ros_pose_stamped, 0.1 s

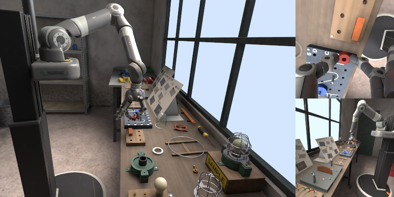R 447 -123 99, -2 0 -100, -100 5 2, 22, tips 0 -25 176, 30 106 171, 0 20 178, -30 102 174. Base. Camera 149 -1012 531, 37 87 -32, 93 -37 6
pose: {position: {x: 0.4473, y: -0.1228, z: 0.0987}, orientation: {x: 0.688, y: -0.725, z: -0.007, w: 0.008}}
gripper: {position: 0.0218}
thumb: {thumb_x: 0.0000, thumb_y: -0.0251, thumb_z: 0.1757}
index: {index_x: 0.0303, index_y: 0.1064, index_z: 0.1713}
middle: {middle_x: 0.0000, middle_y: 0.0200, middle_z: 0.1775}
ring: {ring_x: -0.0303, ring_y: 0.1019, ring_z: 0.1740}
base: {forward: 0.0000, left: 0.0000, turn_left: 0.000}

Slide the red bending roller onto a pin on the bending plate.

pose: {position: {x: 0.4653, y: -0.0747, z: 0.1036}, orientation: {x: 0.672, y: -0.740, z: -0.008, w: 0.008}}
gripper: {position: 0.0068}
thumb: {thumb_x: 0.0000, thumb_y: -0.0157, thumb_z: 0.1729}
index: {index_x: 0.0303, index_y: 0.1082, index_z: 0.1705}
middle: {middle_x: 0.0000, middle_y: 0.0059, middle_z: 0.1722}
ring: {ring_x: -0.0303, ring_y: 0.1087, ring_z: 0.1690}
